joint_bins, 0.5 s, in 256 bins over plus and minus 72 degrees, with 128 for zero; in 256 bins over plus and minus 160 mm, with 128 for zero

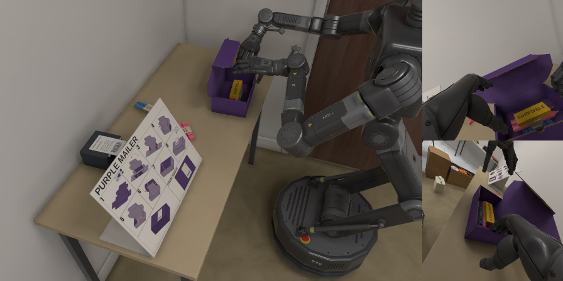R joints 49 37 -37 62 94 -76 -73, 546 -245 868, 6 17 -98, 23 96 18, 76, tips 15 1 125, 21 93 125, 4 92 126, -13 93 121, -27 94 108. L joints 45 17 -67 114 -16 -86 81, 496 -15 974, 54 -17 -83, -84 -16 -51, 94, tips 15 9 124, 21 -98 126, 4 -102 125, -12 -102 122, -28 -102 104. Torso joints 329. Base. Camera 226 1121 1769, 24 -66 -71, -93 -36 1

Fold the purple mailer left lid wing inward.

112 143 130 175 112 151 182 201 128 128 128 128 128 128 129 129 126 128 128 128 128 128 128 127 174 149 114 214 197 118 255 128 128 128 128 128 129 128 128 128 128 128 128 128 128 128 129 128 128 128
